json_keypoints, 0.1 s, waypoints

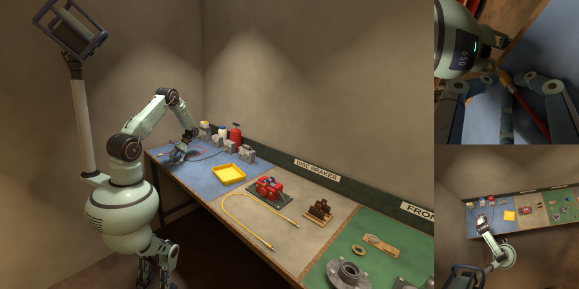R 327 21 871, -74 18 -65, 63 -16 -76, 25, tips 0 -21 147, 18 10 146, -18 10 147. Base. Camera -609 -787 1534, 82 41 -41, 45 -89 0
{"arm": {"points": [415.1, -0.8, 948.8, 312.3, 24.6, 887.9, 341.0, 17.3, 853.4], "thumb": [0.0, -21.1, 146.8], "index": [17.6, 10.3, 146.5], "middle": [-17.8, 10.4, 146.9]}, "base": [0.0, 0.0, 0.000]}

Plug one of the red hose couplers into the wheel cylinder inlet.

{"arm": {"points": [414.2, 0.4, 943.3, 311.5, 24.7, 881.8, 340.6, 17.8, 847.4], "thumb": [0.0, -20.7, 146.7], "index": [16.1, 10.0, 146.2], "middle": [-16.8, 10.0, 146.1]}, "base": [0.3, -0.1, 0.000]}
